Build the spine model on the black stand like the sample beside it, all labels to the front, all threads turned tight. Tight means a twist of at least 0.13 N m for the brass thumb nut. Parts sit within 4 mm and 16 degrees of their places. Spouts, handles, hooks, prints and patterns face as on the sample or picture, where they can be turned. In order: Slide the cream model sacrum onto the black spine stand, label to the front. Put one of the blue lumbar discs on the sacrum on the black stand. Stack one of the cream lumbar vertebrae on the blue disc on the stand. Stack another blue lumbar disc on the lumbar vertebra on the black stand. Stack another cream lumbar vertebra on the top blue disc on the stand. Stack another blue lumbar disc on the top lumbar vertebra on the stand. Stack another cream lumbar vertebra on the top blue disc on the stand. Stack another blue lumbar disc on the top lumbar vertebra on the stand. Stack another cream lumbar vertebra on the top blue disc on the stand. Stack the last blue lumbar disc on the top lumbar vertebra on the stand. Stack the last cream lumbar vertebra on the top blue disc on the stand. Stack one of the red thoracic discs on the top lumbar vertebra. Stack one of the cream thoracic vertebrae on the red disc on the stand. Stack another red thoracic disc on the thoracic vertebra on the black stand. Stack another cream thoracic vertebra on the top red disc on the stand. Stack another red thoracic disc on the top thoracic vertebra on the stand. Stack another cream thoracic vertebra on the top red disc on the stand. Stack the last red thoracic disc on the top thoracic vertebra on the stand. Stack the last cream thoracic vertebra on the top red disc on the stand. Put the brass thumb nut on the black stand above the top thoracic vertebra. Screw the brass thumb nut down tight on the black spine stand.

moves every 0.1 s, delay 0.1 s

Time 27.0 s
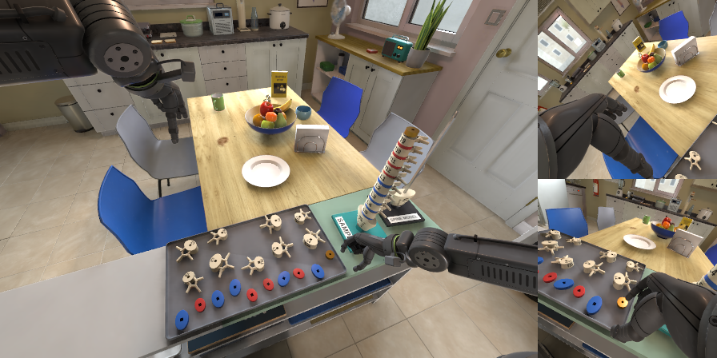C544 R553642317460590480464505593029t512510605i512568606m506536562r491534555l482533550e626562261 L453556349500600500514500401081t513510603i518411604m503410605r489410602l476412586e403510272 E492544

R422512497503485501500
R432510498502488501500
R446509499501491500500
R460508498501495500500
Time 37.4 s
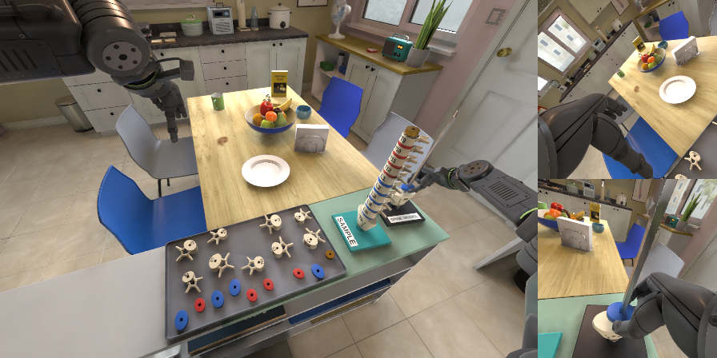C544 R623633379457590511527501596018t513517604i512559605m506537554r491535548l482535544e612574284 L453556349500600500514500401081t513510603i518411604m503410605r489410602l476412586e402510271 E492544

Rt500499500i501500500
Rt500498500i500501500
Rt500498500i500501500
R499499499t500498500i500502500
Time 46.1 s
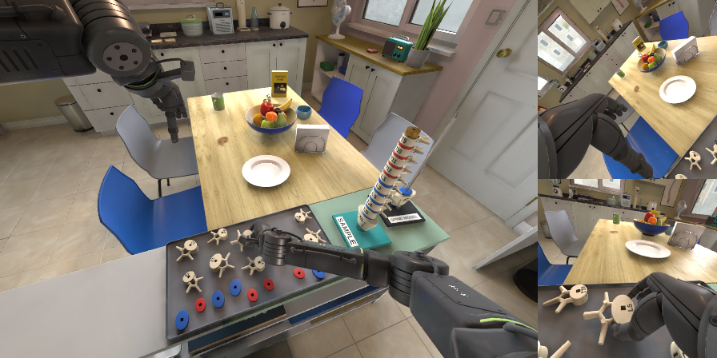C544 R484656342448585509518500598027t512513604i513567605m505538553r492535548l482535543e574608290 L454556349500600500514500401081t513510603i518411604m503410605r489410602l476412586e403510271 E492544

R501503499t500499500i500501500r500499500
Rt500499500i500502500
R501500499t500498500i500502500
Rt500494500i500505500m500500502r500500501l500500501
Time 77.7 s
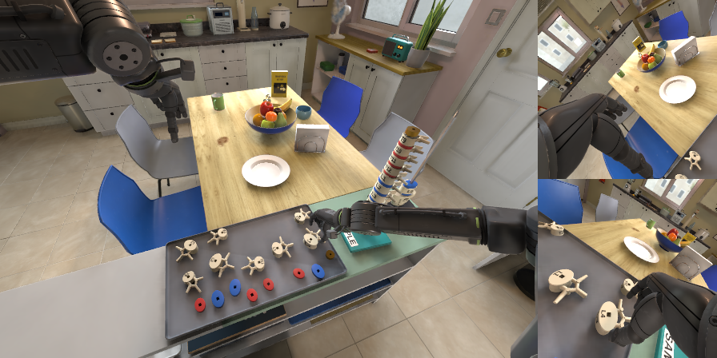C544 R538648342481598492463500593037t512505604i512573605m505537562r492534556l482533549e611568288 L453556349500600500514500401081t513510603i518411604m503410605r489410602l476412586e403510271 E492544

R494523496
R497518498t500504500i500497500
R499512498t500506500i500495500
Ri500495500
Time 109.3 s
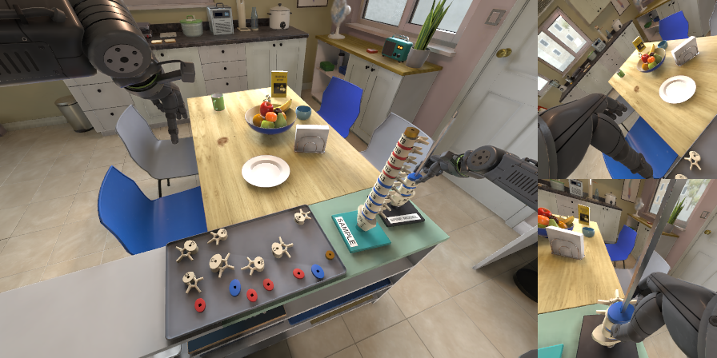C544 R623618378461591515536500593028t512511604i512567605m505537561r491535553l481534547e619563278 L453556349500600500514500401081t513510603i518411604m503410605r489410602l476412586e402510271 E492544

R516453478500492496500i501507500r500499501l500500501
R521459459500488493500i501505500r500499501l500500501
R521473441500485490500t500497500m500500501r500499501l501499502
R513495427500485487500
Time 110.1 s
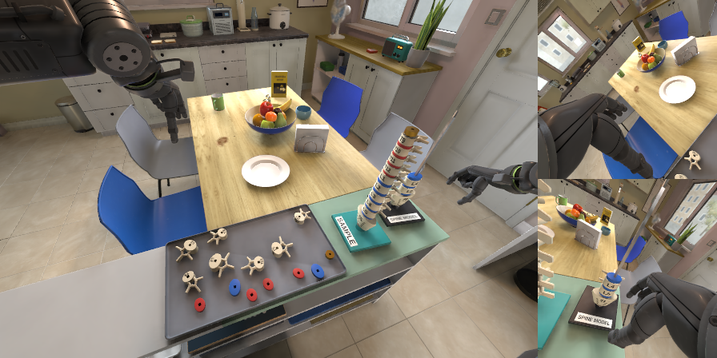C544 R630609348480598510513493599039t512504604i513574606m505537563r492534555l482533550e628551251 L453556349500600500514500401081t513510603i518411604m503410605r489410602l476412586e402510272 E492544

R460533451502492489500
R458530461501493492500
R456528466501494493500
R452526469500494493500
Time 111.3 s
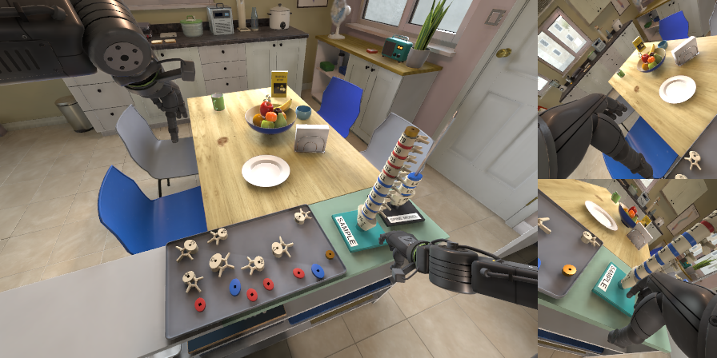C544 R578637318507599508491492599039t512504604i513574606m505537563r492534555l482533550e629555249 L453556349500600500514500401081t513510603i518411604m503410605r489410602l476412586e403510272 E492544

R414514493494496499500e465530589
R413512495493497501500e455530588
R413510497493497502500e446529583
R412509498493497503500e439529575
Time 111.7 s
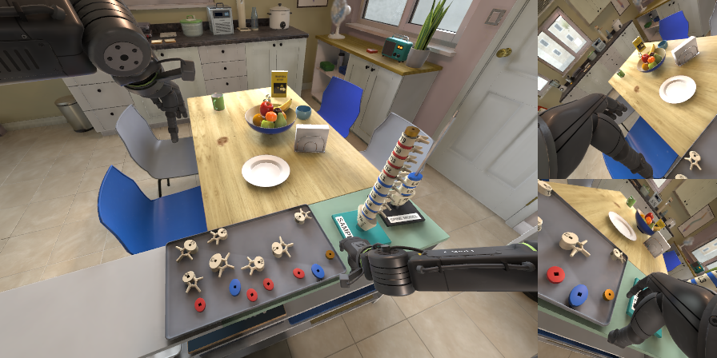C544 R551642316507600502488499599039t512504604i513574606m505537563r492534555l482533550e620564275 L453556349500600500514500401081t513510603i518411604m503410605r489410602l476412586e403510272 E492544

R412508500493497505500e433526566
R412506501494498507500
R412504503495499510500
R413502503497500512500e435524534
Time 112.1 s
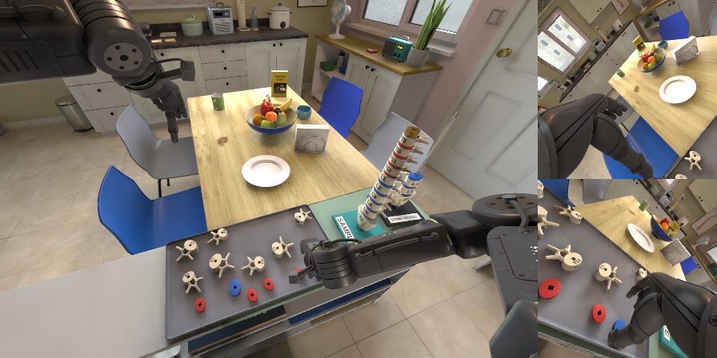C544 R524645316502600495485505599039t512504604i513574606m505537563r492534555l482533550e600573297 L453556349500600500514500401081t513510603i518411604m503410605r489410602l476412586e403510271 E492544

R414500504499502513500e436524526
R414498505501505514500e430515525
R415497506503509514500e422501526
R419497507504514512500e414490524
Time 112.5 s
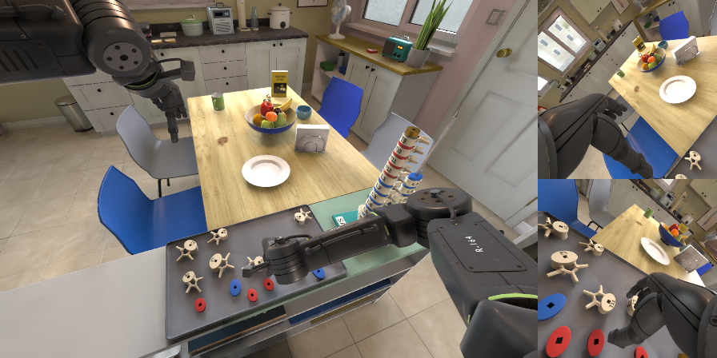C544 R496645318489599493487505599039t512504604i513574606m505537563r492534555l482533550e579580307 L453556349500600500514500401081t513510603i518411604m503410605r489410602l476412586e403510271 E492544

R425498507504519509500e408481519
R436499506504524505500e403467513
R448500505503527502500e405458505
R464501504503526501500e421462498
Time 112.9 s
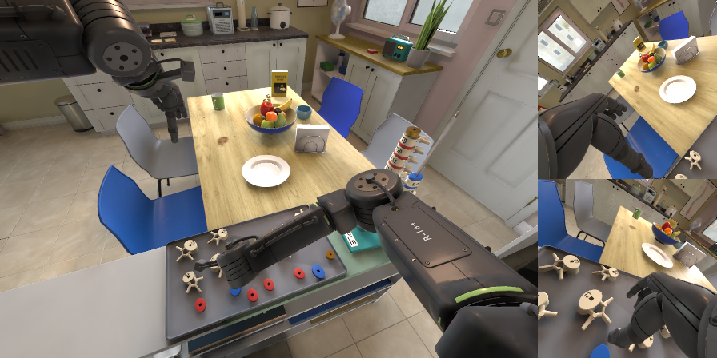C544 R473645320479598500508502600039t512504604i513574606m505537563r492534555l482533550e552576314 L454556349500600500514500401081t513510603i518411604m503410605r489410602l476412586e403510271 E492544

R477502503502521500500e441474493
R488502501501514500500e464487493
hold
hold
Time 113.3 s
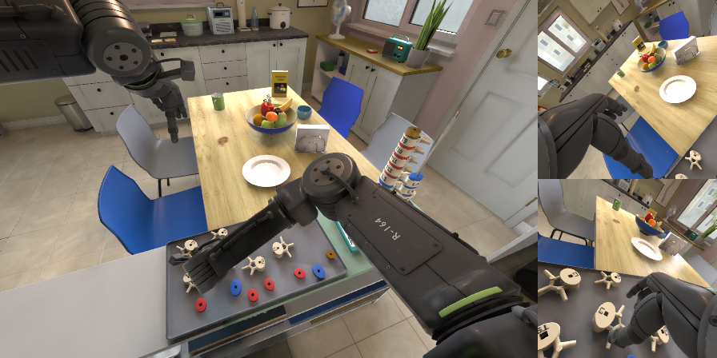C544 R465646321480598506529500596039t512504604i513574606m505537563r492534555l482533550e530566313 L454556349500600500514500401081t513510603i518411604m503410605r489410602l476412586e404510271 E492544

R500500499500501500500
hold
hold
hold
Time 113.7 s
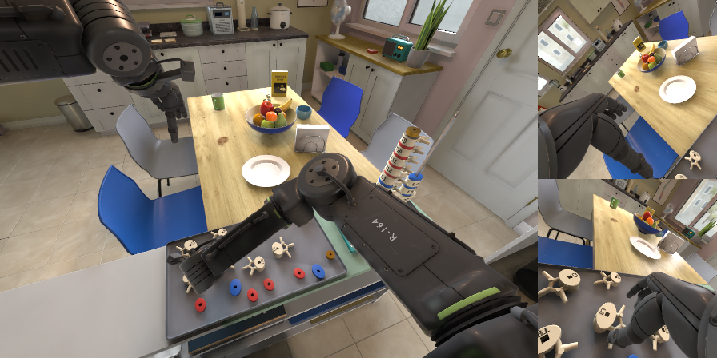C544 R464646321480598507531500595039t512504604i513574606m505537563r492534555l482533550e528565313 L454556349500600500514500401081t513510603i518411604m503410605r489410602l476412586e403510271 E492544

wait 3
R502499499
R503500500
hold
R503500500
R502499499
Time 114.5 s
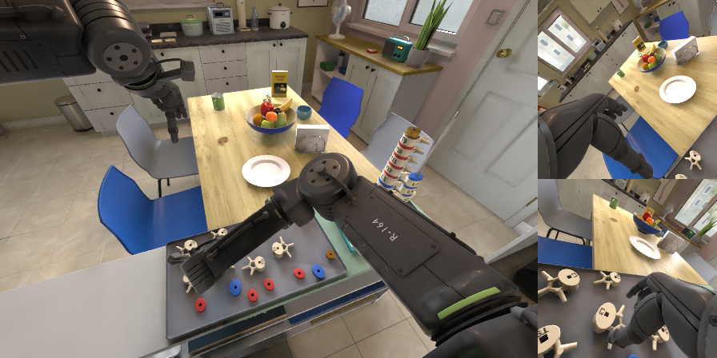C544 R465646321480598507531500595039t512504604i513574606m505537563r492534555l482533550e529565313 L454556349500600500514500401081t513510603i518411604m503410605r489410602l476412586e403510271 E492544

hold
hold
R495507501500499500500e497511497
R489515502500498500500e496521494
R487523503e497532491
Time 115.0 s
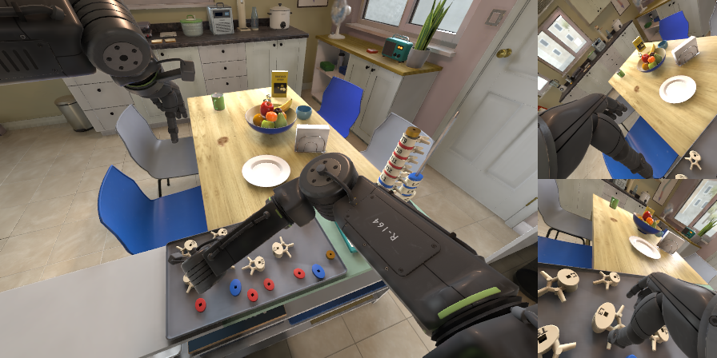C544 R465647322480598507531500595039t512504604i513574606m505537563r492534555l482533550e529566313 L454556349500600500514500401081t513510603i518411604m503410605r489410602l476412586e403510271 E492544

R490525502500498500500e499534490
R495523501e502530491
R499519500t501504500i500498500e503524493
R501512500t501506500i500496500e504518495
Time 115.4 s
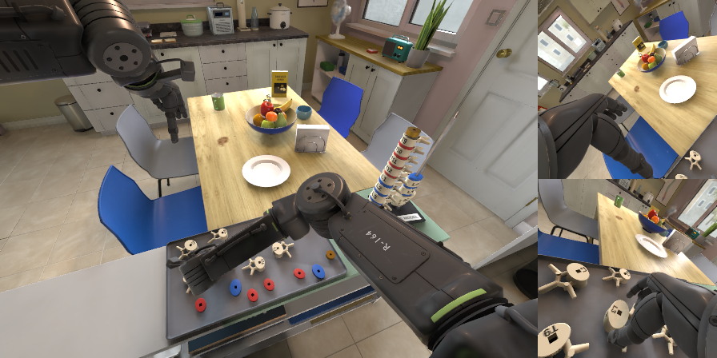C544 R461654322481598506529500596039t512504604i513574606m505537563r492534555l482533550e528576310 L454556349500600500514500401081t513510603i518411604m503410605r489410602l476412586e403510271 E492544

R501507499t500506500i500496500e505514496
Rt500505500i500496500e505511497
R501501499t500504500i500495500
Rt500504500
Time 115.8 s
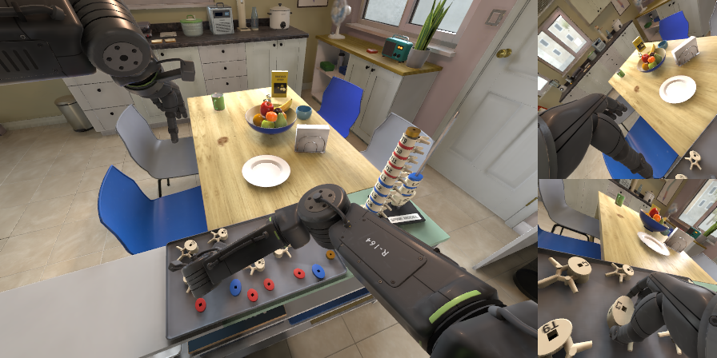C544 R461657323481598506529500596031t513510604i513570605m505537563r492534555l482533550e529581308 L454556349500600500514500401081t513510603i518411604m503410605r489410602l476412586e403510271 E492544

Rt500499500i500499500
Rt500507500i500493500m500500499l500500499
Rt501514498i501487498m500500497r500500498l500500498
Rt501519497i501483497l501500498
Ri502483497m500500497r500500498l501500498
Rt501520497i502481497m500500497r500500498l501501498
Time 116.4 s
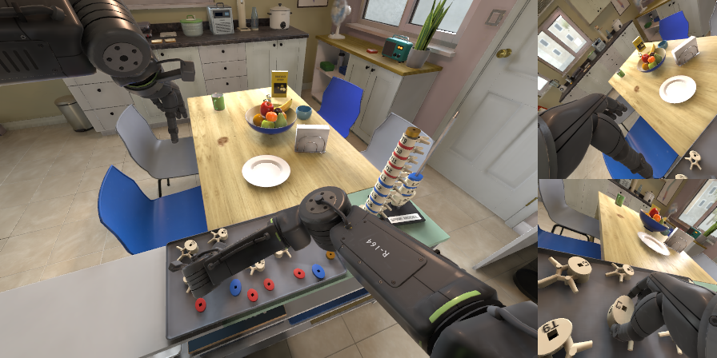C544 R461658323480598506529500596027t513512604i513567605m505537560r492534554l482533548e530582308 L454556349500600500514500401081t513510603i518411604m503410605r489410602l476412586e403510271 E492544

R501495499500497500500r500500498
R501491499500492500500m500500497r500500498l500500498e511499504
R502489500499483500500t501519496r500500498l500500498e520495508
R504489501497474500500
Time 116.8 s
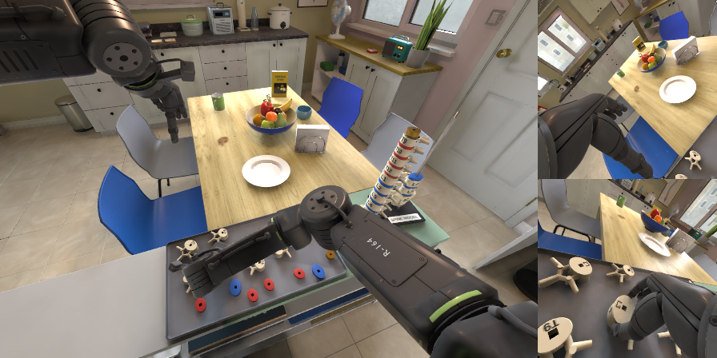C544 R461657322480598505526500597027t513513605i513567606m505537557r492534551l483533546e531581309 L454556349500600500514500401081t513510603i518411604m503410605r489410602l476412586e403510271 E492544

R506488502494465499500i502480496m500500498r500500498l500500498
R508487502491458498500
R509486502487454495500
R509486501485454492500m500501498r500501498l500501499e524472511
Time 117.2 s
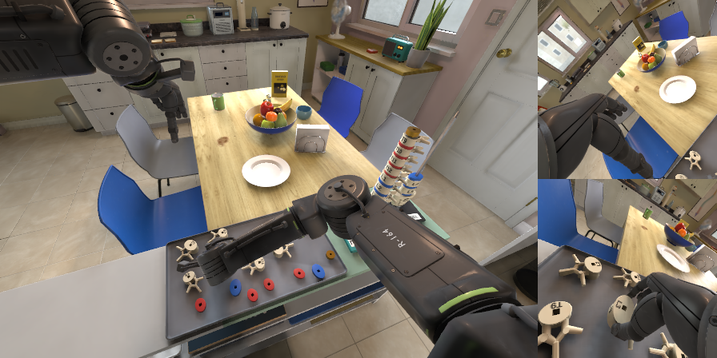C544 R462653323482598494493505600027t512513604i513567605m505537555r492534549l482533544e539577313 L454556349500600500514500401081t513510603i518411604m503410605r489410602l476412586e403510271 E492544

R507487501486457491500e514475508
R505489501489460491500e508487504
R504491501492463492500e503492502
R503493500494465493500e498493501
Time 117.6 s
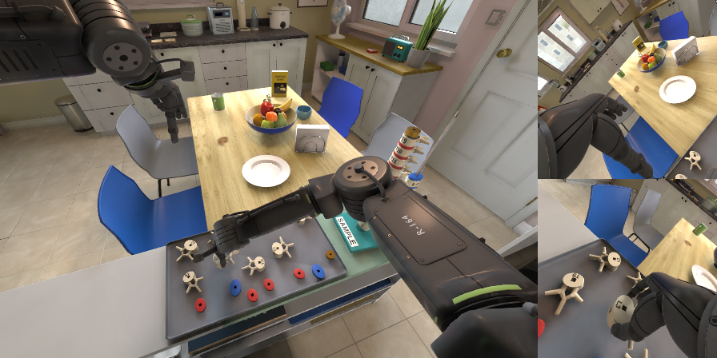C544 R465650322499597474450522584027t512513604i513567605m505538553r492535548l482534543e545569316 L454556349500600500514500401081t513510603i518411604m503410605r489410602l476412586e403510271 E492544

R504496499495465494500r499501499l500501500
R504498498497465495500
R504500498499463497500
R504501498500461501500
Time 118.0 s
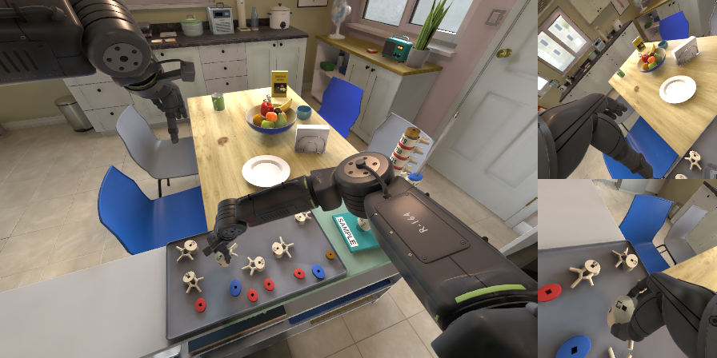C544 R467649322517594472425531558027t512513604i513567605m505538553r491535547l482535543e545567316 L454556349500600500514500401081t513510603i518411604m503410605r489410602l476412586e403510271 E492544

R504504497500461505500
R504505498500463508500
R504506498499466510500
R504507498498468510500
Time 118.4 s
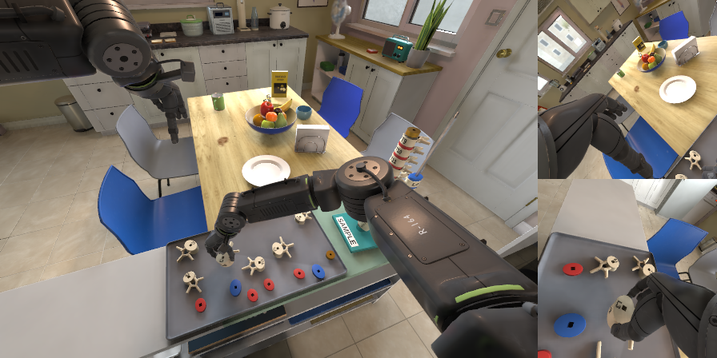C544 R468650322525595480407529522027t512513604i513567605m505538553r491536547l482535543e546570315 L454556349500600500514500401081t513510603i518411604m503410605r489410602l476412586e403510271 E492544

R504507499497470511500
R503507499497471511500
R503506499496472511500
R503506499496473510500e493519493
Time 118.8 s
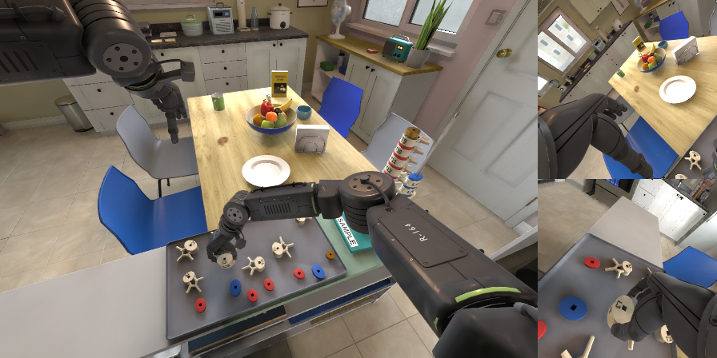C544 R469652322520597485402518489027t512513604i513567605m505538553r491536547l482535543e548577313 L454556349500600500514500401081t513510603i518411604m503410605r489410602l476412586e403510271 E492544

R503506499495473509500
R502505499495473508500
R501505499495471507500
R501504499495470506500
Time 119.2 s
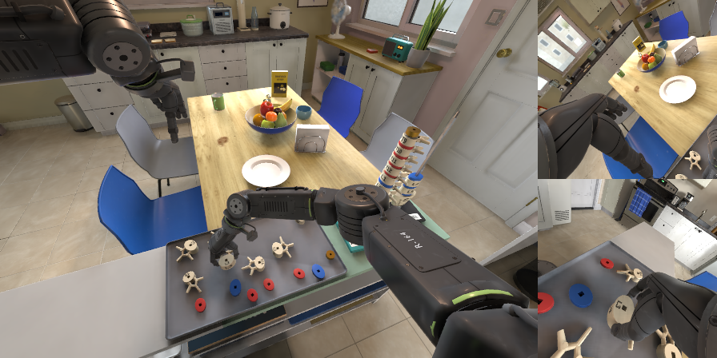C544 R469654322514598485408507460027t512513604i513567605m505538553r491536547l482535543e545583311 L454556349500600500514500401081t513510603i518411604m503410605r489410602l476412586e403510271 E492544

R501503498496472504500
R501502498498476502500
R501503498499484501500
R501505499500491500500t502514498i501485498
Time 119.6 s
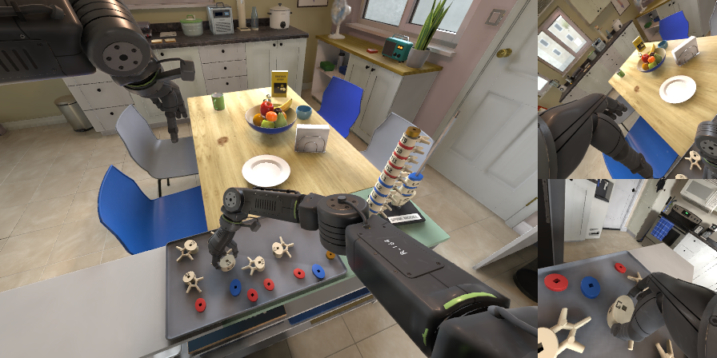C544 R469655322514598484424500434027t512513604i513567605m505538553r491536547l482535543e536586308 L454556349500600500514500401081t513510603i518411604m503410605r489410602l476412586e403510271 E492544

R501506499500496500500t500505500i500495500
Rt500499500i500501500
Ri500501500
R501500499t500499500i500502500
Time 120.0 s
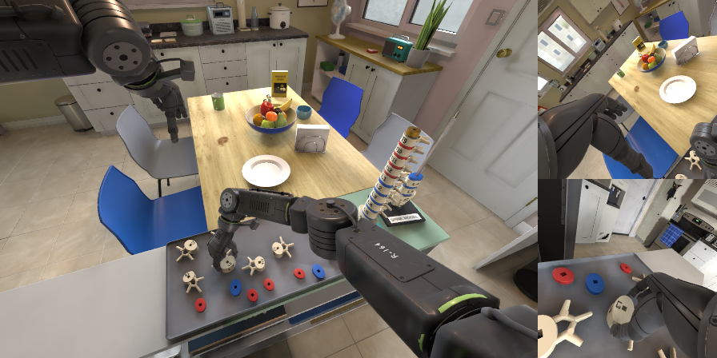C544 R469657322515598485430500429029t513511605i513568606m505538553r491536547l482535543e531587306 L454556349500600500514500401081t513510603i518411604m503410605r489410602l476412586e403510271 E492544

Rt500498500i500502500
Rt500494500i500505500m500500501r500500501l500500501
Rt500495500i500504500m500499504r500498503l500500502
Ri500501500m500500505r500499505l501498504
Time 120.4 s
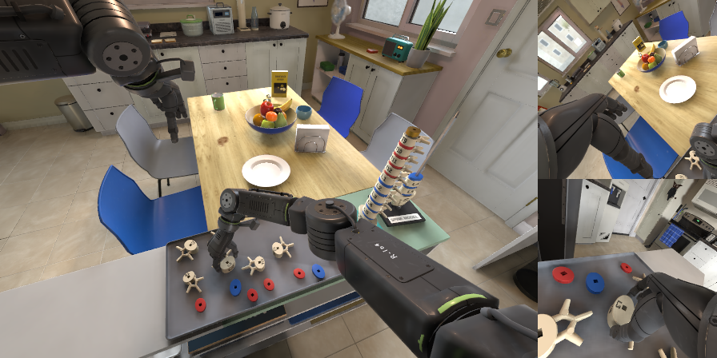C544 R469657322515598485430500429033t512509605i513571606m505538553r491535547l482535543e531587306 L454556349500600500514500401081t513510603i518411604m503410605r489410602l476412586e403510271 E492544

R501497499t500499500m500500505r500499503l500499503
R501488499i500499500m500500505l501498503
R501479499500503500500m500499504r500500502l501499503
R501478499502513499500m500499503e527487513
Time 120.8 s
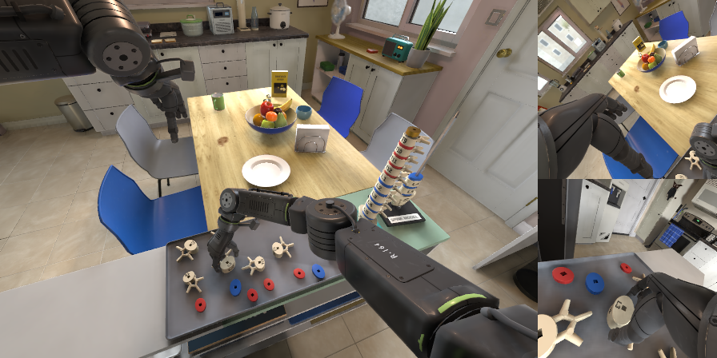C544 R469657322515598485430500429037t512505605i513573606m505538559r491534551l482534547e532586306 L454556349500600500514500401081t513510603i518411604m503410605r489410602l476412586e403510271 E492544

R502482499504524498500i500501500r500500504l500500502
R503487499507532497500t500505500i500496500r500500502
R503490498508534496500t500501500i500499500m500500501r500500502l500500501
R502490498509534497500t500506500i500494500m499500500r501500500
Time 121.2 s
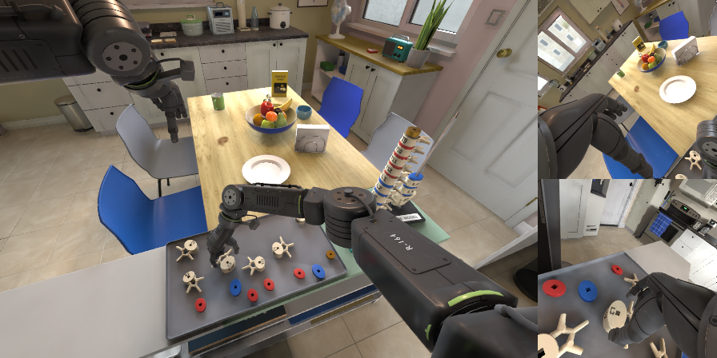C544 R469651322515598486418504444036t512506605i513572606m505537562r491534555l482533550e542582311 L454556349500600500514500401081t513510603i518411604m503410605r489410602l476412586e403510271 E492544

R501490497510533497500t500498500i500502500m500500501r500500501e525476510
R500491497508532497500t500498500e518474509
R500492497506531498500
R501494498504530498500
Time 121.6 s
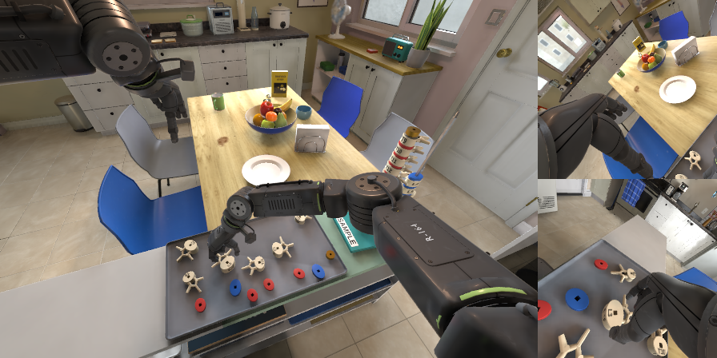C544 R469648322515599492403513477034t513508605i513571606m505537563r492534556l482533550e551575314 L454556349500600500514500401081t513510603i518411604m503410605r489410602l476412586e403510271 E492544

R501495498502529499500
R501497499500529500500
R502498499497530501500
R502499500495532503500
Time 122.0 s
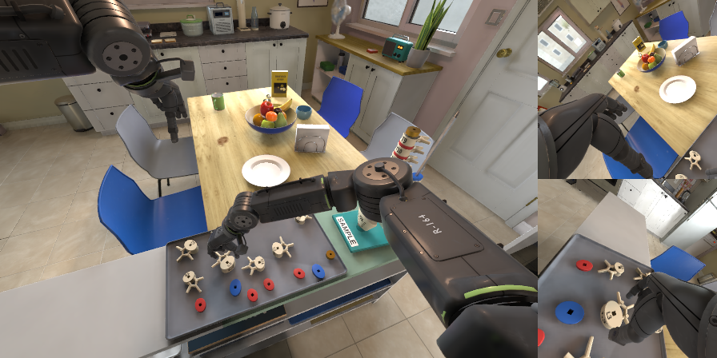C544 R469647322514599491402515510035t512506605i513572606m505537563r491534556l482533550e554570316 L454556349500600500514500401081t513510603i518411604m503410605r489410602l476412586e403510271 E492544

R502501500493533505500
R503503500492535508500
R503504500490537511500
R504506499489540514500
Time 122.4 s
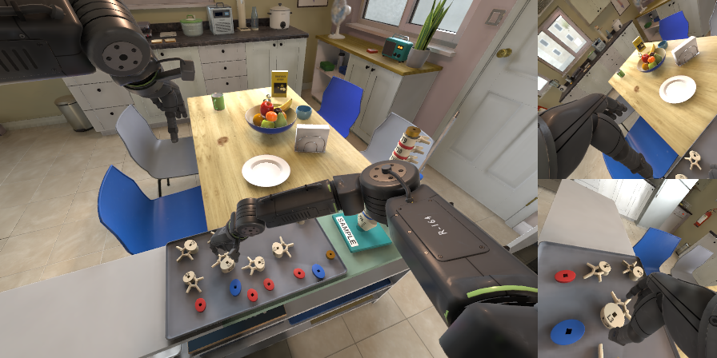C544 R470647322505598481410512542035t512506605i513572606m505537563r491534556l482533550e558572315 L454556349500600500514500401081t513510603i518411604m503410605r489410602l476412586e403510271 E492544

R505507499489542517500
R505508498490544519500e531550472
R505508498492544521500e528555465
R505508498495545521500e522558458
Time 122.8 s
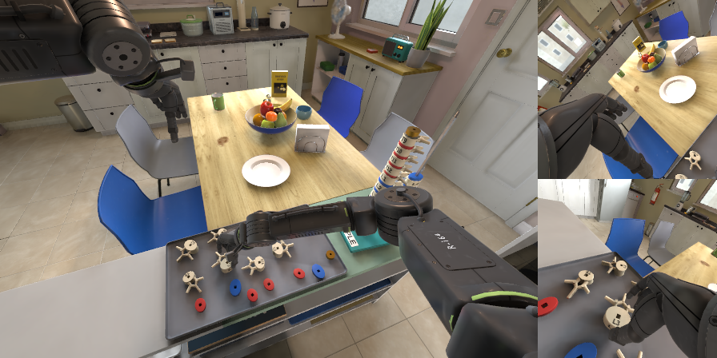C544 R470649322478594473435507576035t513506605i513572606m505537563r491534556l482533550e567584309 L454556349500600500514500401081t513510603i518411604m503410605r489410602l476412586e403510271 E492544

R505507497498545520500e514559453
R504506497500546517500e503557451
R504505496501546515500e493552452
R503508496501540511500e486542459
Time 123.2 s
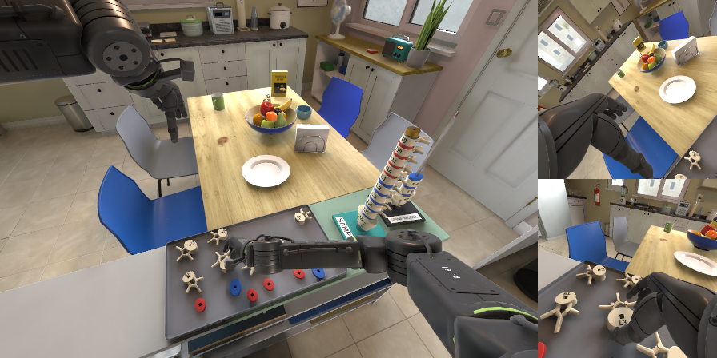C544 R470651322449585487477501597035t513506605i513572606m505537563r491534556l482533550e572602296 L453556349500600500514500401081t513510603i518411604m503410605r489410602l476412586e403510271 E492544

R502512496501532508500
R501515497501520504500
R500516498t500502500i500499500
R500513499t500505500i500496500
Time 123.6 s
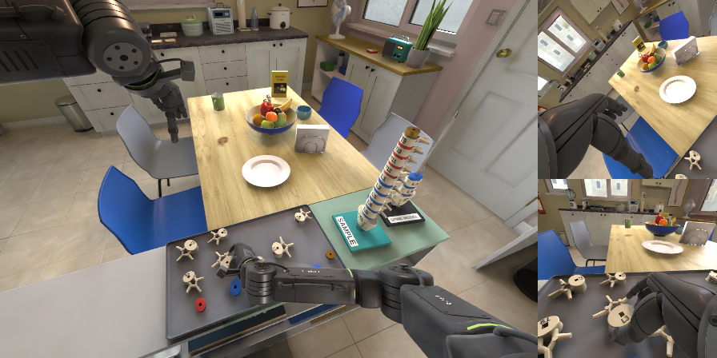C544 R470654322440579508514500599036t513506605i513572606m505537563r491534556l482533550e568614285 L453556349500600500514500401081t513510603i518411604m503410605r489410602l476412586e403510272 E492544

hold
R500503499t500504500i500496500
R500501499t500504500i500496500
Ri500495500
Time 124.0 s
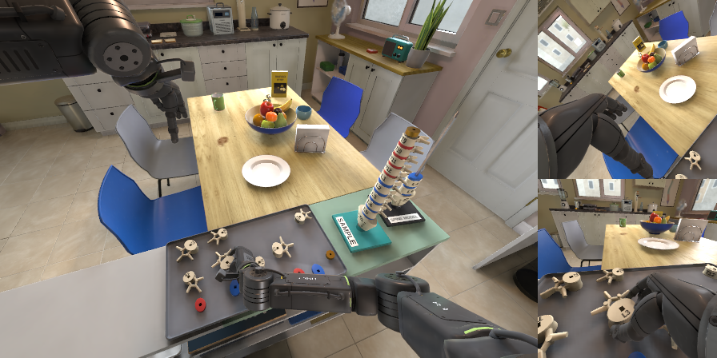C544 R470658322440579511518500598029t513511605i513569606m505537563r491534556l482533550e567615283 L453556349500600500514500401081t513510603i518411604m503410605r489410602l476412586e403510272 E492544

Rt500504500i500495500
Rt500501500i500499500
Rt500507499i500494499m500500499r500500499l500500499
Rt500514498i501487498m500500497r500500497l500500498
